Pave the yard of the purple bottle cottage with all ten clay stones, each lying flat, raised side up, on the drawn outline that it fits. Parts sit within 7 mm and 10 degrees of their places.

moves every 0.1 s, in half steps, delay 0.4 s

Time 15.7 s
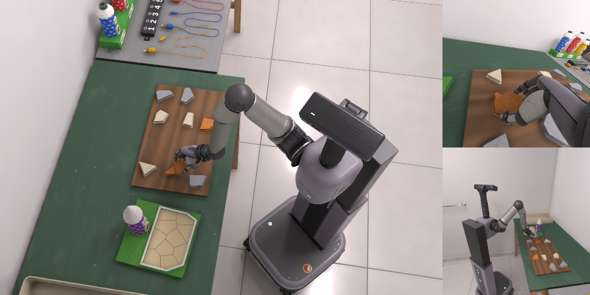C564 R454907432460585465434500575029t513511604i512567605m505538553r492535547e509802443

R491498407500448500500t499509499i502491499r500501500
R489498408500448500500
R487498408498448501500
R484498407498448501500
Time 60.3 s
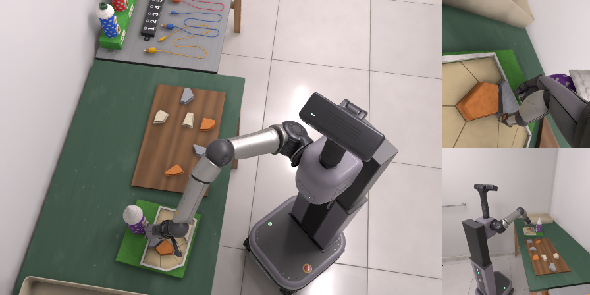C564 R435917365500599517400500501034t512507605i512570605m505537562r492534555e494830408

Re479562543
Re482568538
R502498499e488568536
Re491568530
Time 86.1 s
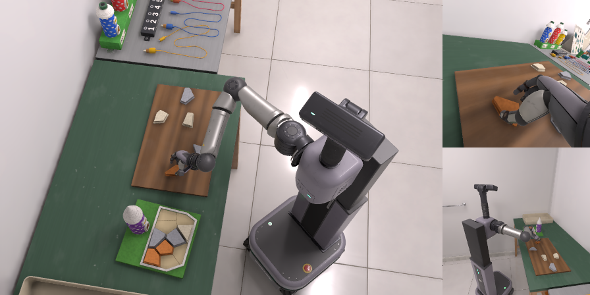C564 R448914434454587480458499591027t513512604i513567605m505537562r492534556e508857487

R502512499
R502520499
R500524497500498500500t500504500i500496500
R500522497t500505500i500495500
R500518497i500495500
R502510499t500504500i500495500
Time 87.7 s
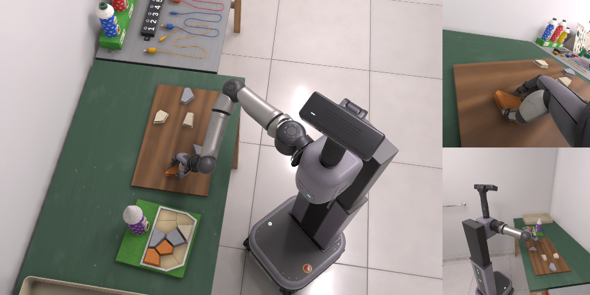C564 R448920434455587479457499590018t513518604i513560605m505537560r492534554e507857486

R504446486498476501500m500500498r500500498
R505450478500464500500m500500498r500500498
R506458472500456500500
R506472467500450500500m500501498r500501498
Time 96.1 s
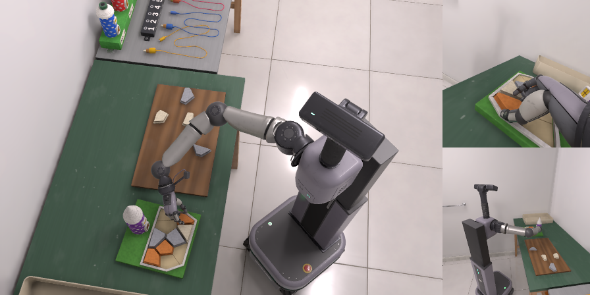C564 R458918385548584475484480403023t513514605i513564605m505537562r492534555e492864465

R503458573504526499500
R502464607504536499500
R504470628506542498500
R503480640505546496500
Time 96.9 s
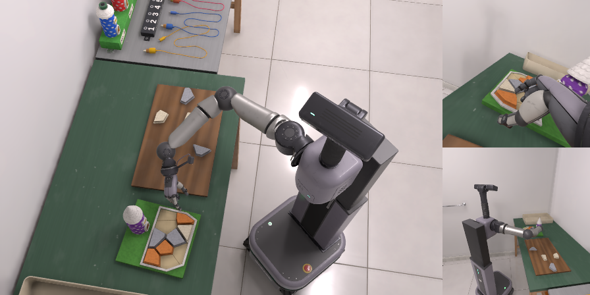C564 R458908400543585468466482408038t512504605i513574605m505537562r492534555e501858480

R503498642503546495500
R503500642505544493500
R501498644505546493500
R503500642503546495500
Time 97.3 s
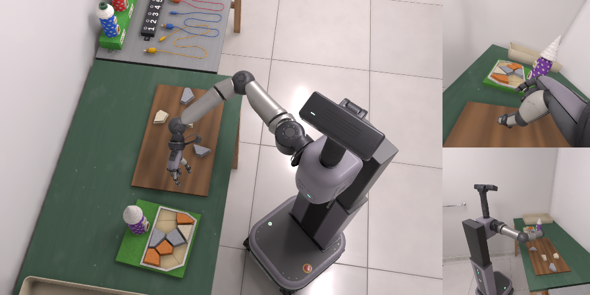C564 R458907423535585460443485419038t512504605i513574605m505537562r492534555e517854494

R503500642503546495500
R503498642503546495500
R503498642502546493500
R503498642502546493500
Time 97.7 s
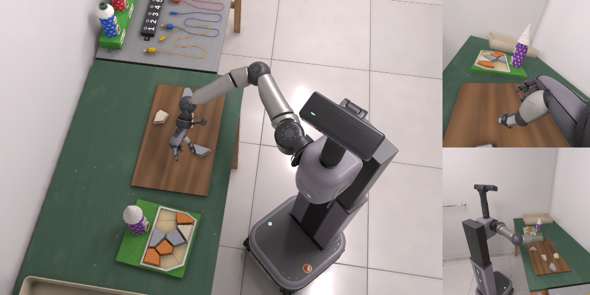C564 R458907447527584453424489436038t512504605i513574605m505537562r492534555e531851501

R502500641501546494500
R502500641501546494500
R502500641501546494500
R504504641501546494500
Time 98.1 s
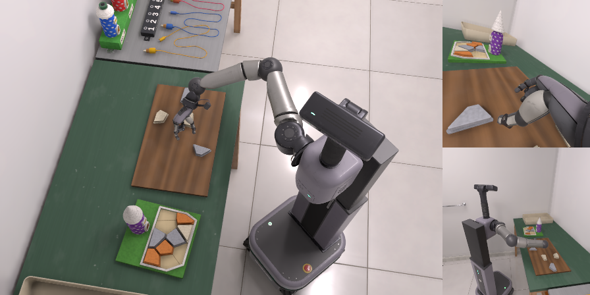C564 R458907470516584449409492458038t512504605i513574605m505537562r492534555e541849503

R503508640501546494500
R502516632501546494500
R501522621501542494500
R502528594501534494500
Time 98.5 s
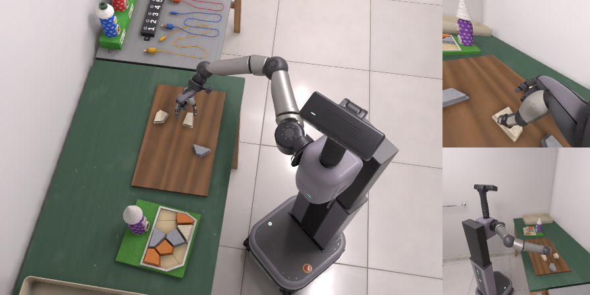C564 R458907493505584446402495483038t512504605i513574605m505537562r492534555e546849504

R501528564502526496500
R501524533
R500518513
R501510502500502500500
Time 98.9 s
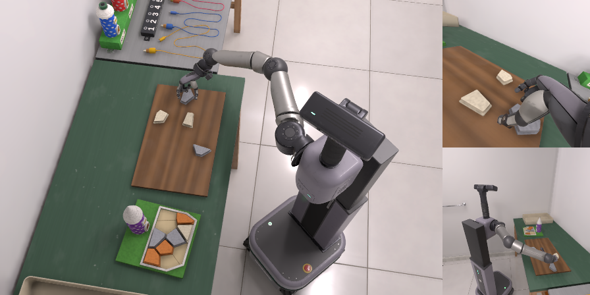C564 R458910516494584446400499508038t512504605i513574605m505537562r492534555e545851504

hold
hold
hold
hold
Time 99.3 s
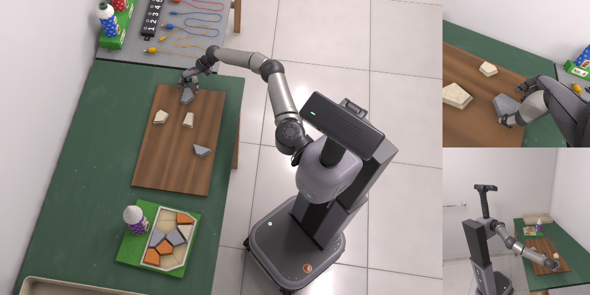C564 R458914524490584447402500519038t512504605i513574605m505537562r492534555e542854504

hold
R499498496
R498498494
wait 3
R499506496
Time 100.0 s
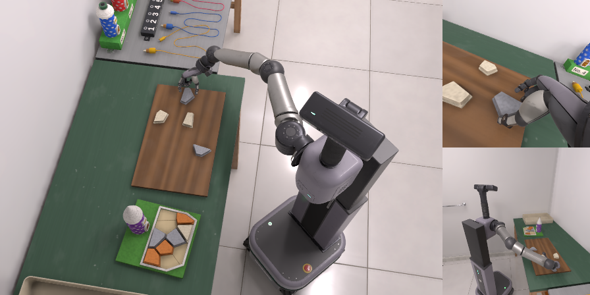C564 R458915525490584446402500520038t512504605i513574605m505537562r492534555e542854504

R499512496
R499520496
R500524497t501503500i500496500
R500522497t501504500i500495500
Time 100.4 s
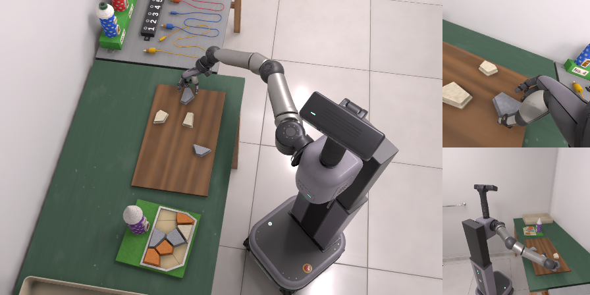C564 R458915524490584446402500520038t512504605i513574605m505537562r492534555e542854504

R500516497i500495500
R500510497t500503500i500495500
R500504497t500503500i500495500
Rt500503500i500495500
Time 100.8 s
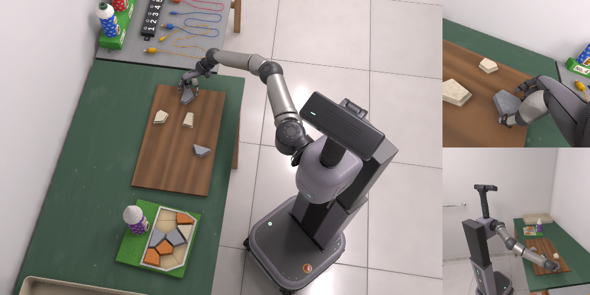C564 R458918524490584446402500520036t512506605i513572605m505537562r492534555e542856504

Rt500500499i500498500
Rt500505500i501495500m500500499r500500499
Rt500508499i501492499m500500497r500500497
R500494497t500508500
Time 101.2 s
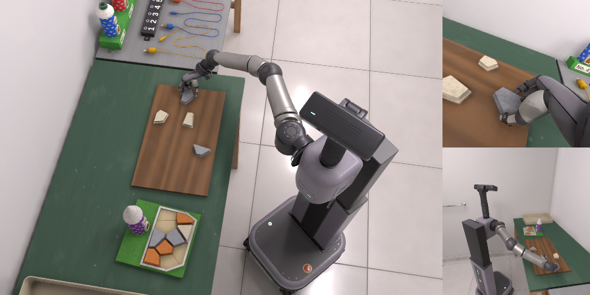C564 R458920524490584446402500520030t513509605i513567605m505537562r492534555e541857503

R499486496t500510500i500491499m500500497
R499474493500502500500m500500497r500500498
R498462488500504500500t501510499r500500498
R499452470500510500500t501509499m500500497r500500498
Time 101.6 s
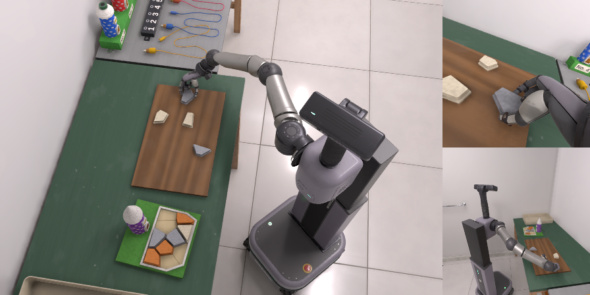C564 R458920524490584446402500520029t513509604i513565605m505537560r492534553e541857503

R496448441500516500500
R493450410500524500500i501490499m500500498r500500498
R491456381500528500500m500500498
R488468365501532502500
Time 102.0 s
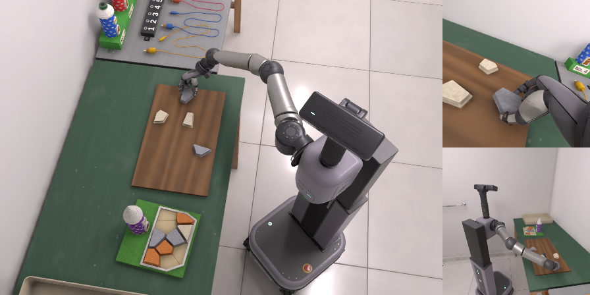C564 R457916523489584447402501521029t513510605i512566605m505537557r492534551e542855504

R489482357501534502500t500509499m500501498r500501499
R488492355498534501500
R489496354498534501500
R489500354498534501500
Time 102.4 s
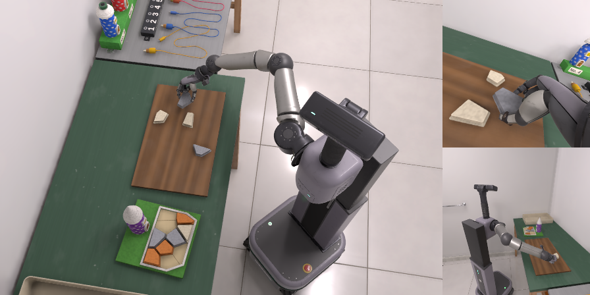C564 R456909510482584449406501534029t513510605i512565606m505537554r492534549e549843504

R489502354500534500500r500501499
R490504355500534500500
R490504355500534500500
R492504357500534500500
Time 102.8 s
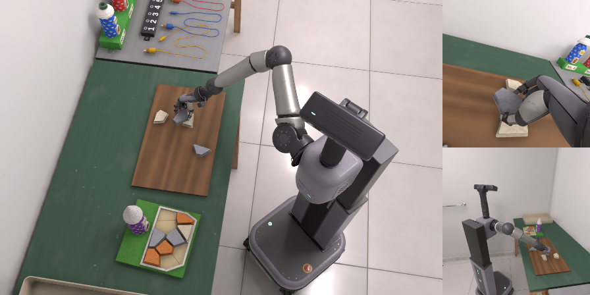C564 R453907487472584453414500551029t513510604i512565606m505538553r492535548e545826498

R492502357500534500500e414506449
R492502367499532498500e428538481
R493500384499528498500e441566510
R496500403499524498500e452600536
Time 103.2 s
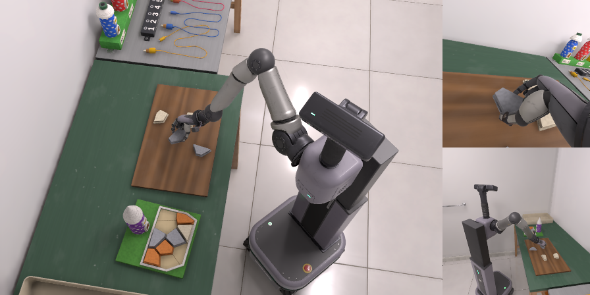C564 R451907464463583459426500567029t513510604i512565606m505538553r492536547e529813485

R496498413500522500500e461658560
R493498410500524500500e459722557
R493498400500524500500
R490500384500528500500e435754455
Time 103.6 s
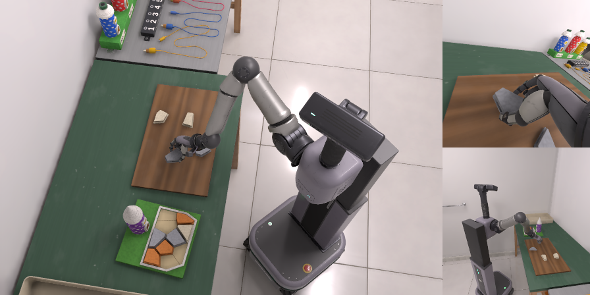C564 R449907443457584466438500579029t513510604i512565606m505538553r492536547e516816479

R490500371500530500500e427722395
R491498365500530500500e426664362
R493498374500528500500e433598361
R496498387500524500500e435524373
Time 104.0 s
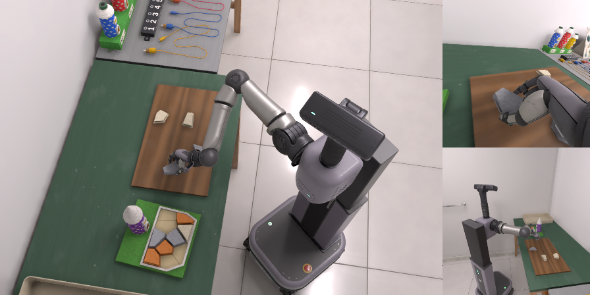C564 R448907429453583472449501586029t513510604i512565606m505538553r492536547e509846488

R496498394500522500500e434466378
R494500391501524502500e435432370
R489502385501528502500e445428357
R488508381501532502500e461440345
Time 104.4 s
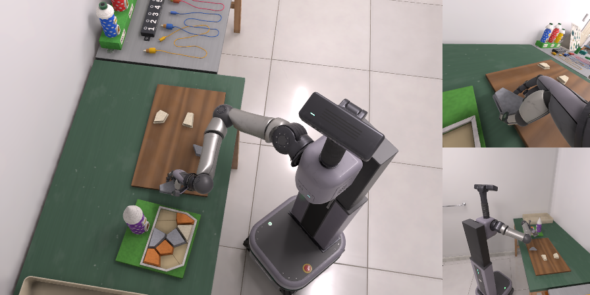C564 R445908409450584480465501593029t513510604i512565606m505538553r492536547e498876470

R489514385501532502500e481458347
R492518408500526503500e495472377
R496520439500518503500e502482411
R499518467e503486453
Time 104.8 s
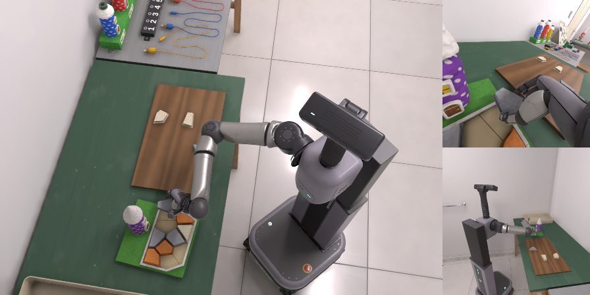C564 R444909391448584488478501598029t513510604i512565606m505538553r492536547e488870449

R501514486e501490473
hold
hold
R503500500
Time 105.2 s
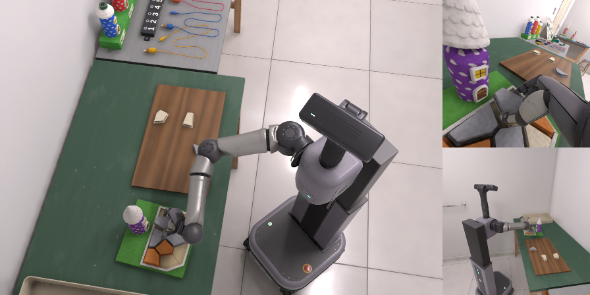C564 R442912377445584496492500600029t513510604i512565606m505538553r492536547e485864427

hold
hold
hold
hold
R504498502
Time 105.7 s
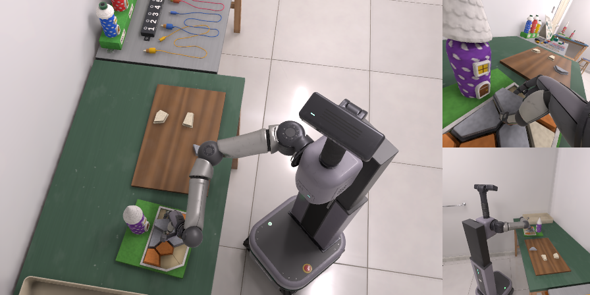C564 R442914376445584496493500600029t513510604i512565606m505538553r492536547e486863424

R505498503
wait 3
R504498499502500499500
hold
R503498500499500498500
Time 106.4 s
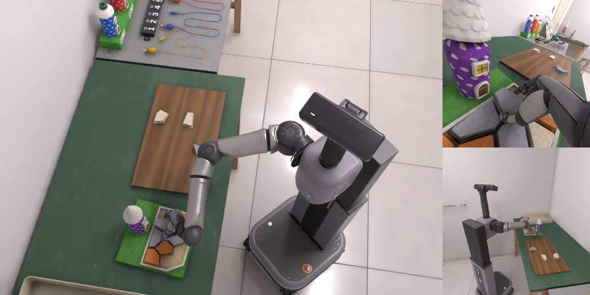C564 R442914377445584496493500600029t513510604i512565606m505538553r492536547e486863425

R501498502490500500500
R501500504480500501500e495486525
R504504507473500502500
R503506510470500501500
R504508507477500501500
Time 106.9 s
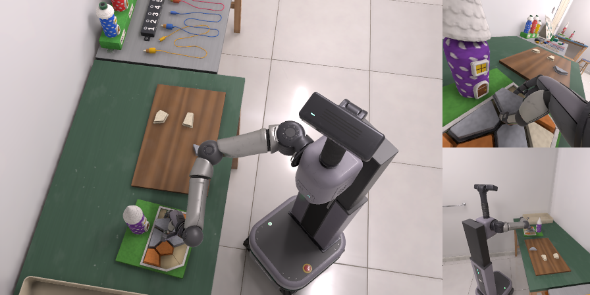C564 R443914377446584496493500600029t513510604i512565606m505538553r492536547e486863425

R503510503
R503512500
R503512497
R503510497500502500500
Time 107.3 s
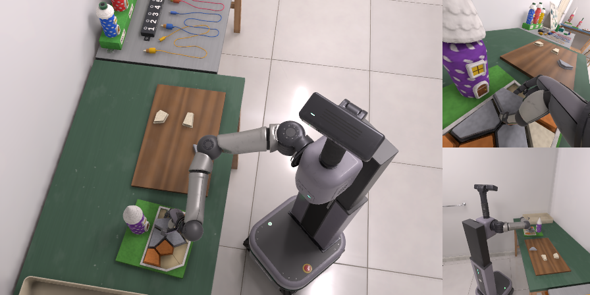C564 R443915378445583486493513599029t513510604i512565606m505538553r492536547e485862430

R503508497500504500500
R504506499500506500500
Rt500507500i501492499
Rt500503500i500497500
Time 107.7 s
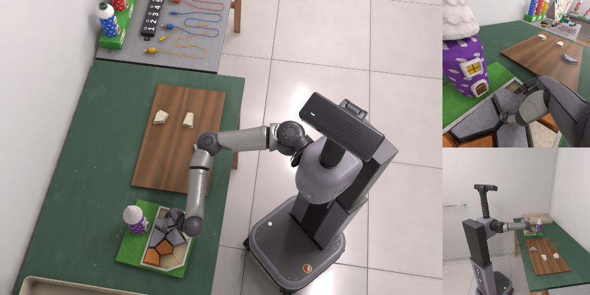C564 R443917378445582481493518598029t513510604i512565606m505538553r492536547e485862433

Rt500499500i500501500
Rt500498500i500502500
R502498499t500497500i500503500
Rt500496500i500504500
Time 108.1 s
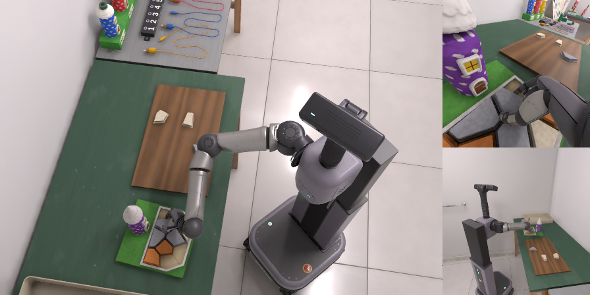C564 R443918378445582482495518598029t513510604i512565606m505538553r492536547e485863432

Rt500497500
Rt500501500i500503500m500499503r500499503
Rt500502500m500500505r500499504
Rm500500505r500499504
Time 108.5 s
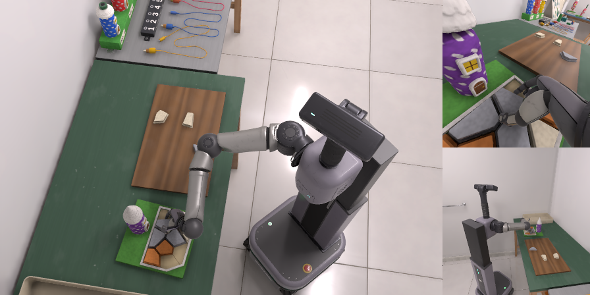C564 R443918378445582482496518598033t512507605i512567606m505538553r492536547e485863432

Rm500500505r500499505
Rm500500504r500499504
Rm500499504
Rr500500502
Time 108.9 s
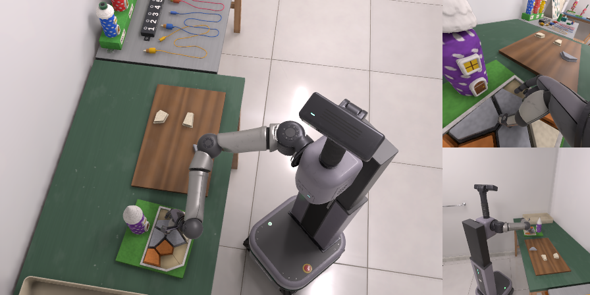C564 R443918378445582482496518598036t512506605i512571606m505537555r492535549e485863432

hold
R503496500
R502490499
R501480502t500495500i500506500
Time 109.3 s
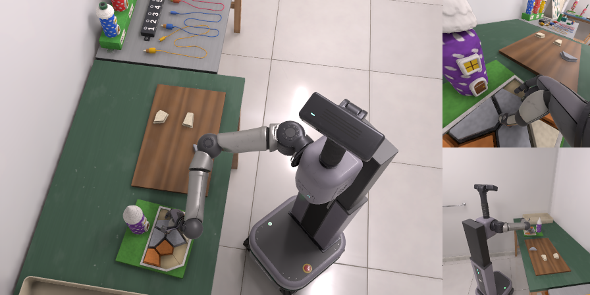C564 R443918378445582482496518598035t512507605i512571606m505537562r492534554e485863432

R502468506502500499500
R501458523502498499500t500495500
R498452551503498497500e498460551
R493454580505496496500
R491462608505494493500
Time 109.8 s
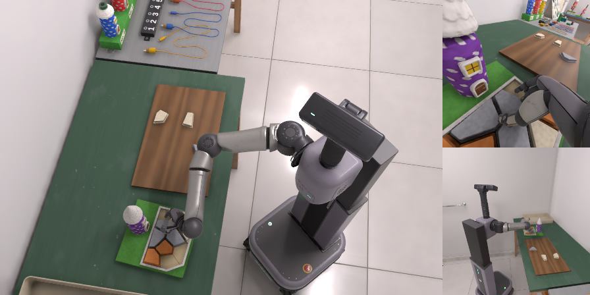C564 R442917378445582482496518598038t512505605i512575606m505536562r492534556e485862432

R490474624506494492500
R490484633506494492500
R490492633508494494500
R488496634508492494500
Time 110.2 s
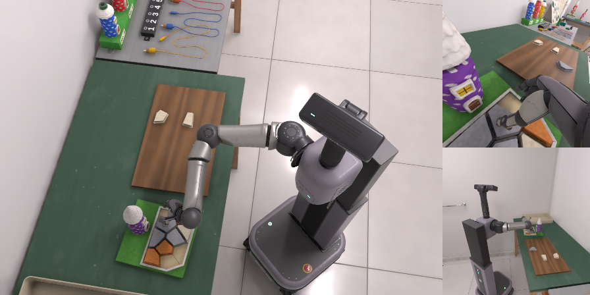C564 R442910387447583483494517598043t512501605i512577606m505536562r492534556e485857438

R488498634508492494500
R488498634506492492500
R488498634508494494500
R488498634508494494500
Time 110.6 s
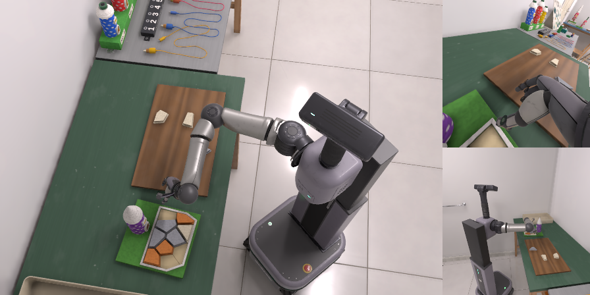C564 R439907408451586484491513599043t512501605i512577606m505536562r492534556e488854457

R490498633508494494500
R488498634508494494500
R488498634506494495500
R488496634506494495500
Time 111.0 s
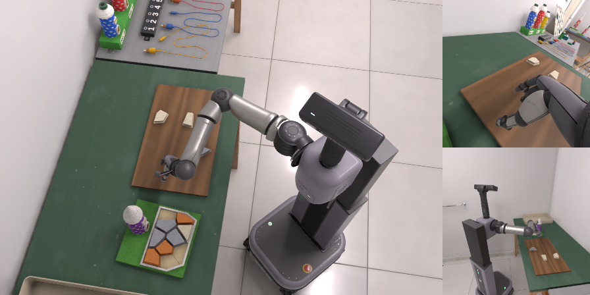C564 R437907430455588485487510599043t512501605i512577606m505536562r492534556e497854474

R488498634508494494500e562506550
R487498632508492494500e558500543
R487500632508492494500
R488504634509492495500
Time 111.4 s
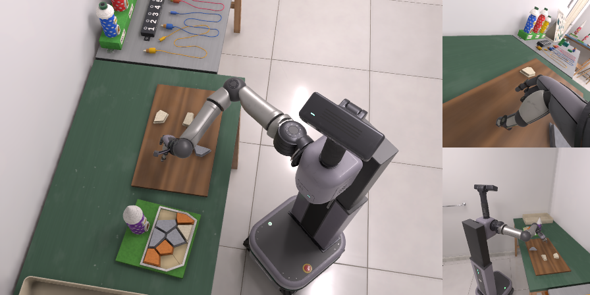C564 R435907452459590487484507598043t512501605i512577606m505536562r492534556e507856487

R488510631509494495500
R489518625509494495500
R489524607506494495500
R492526579505496496500
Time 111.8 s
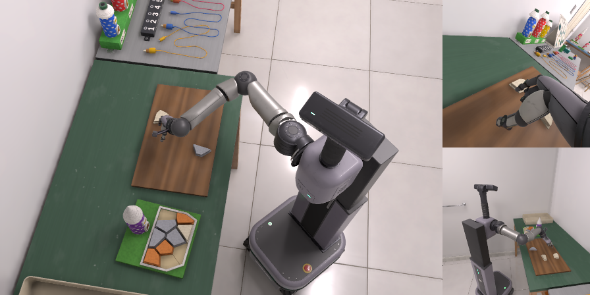C564 R433908474463592489480504598043t512501605i512577606m505536562r492534556e517857494

R495526548
R498522523
R501514507
hold
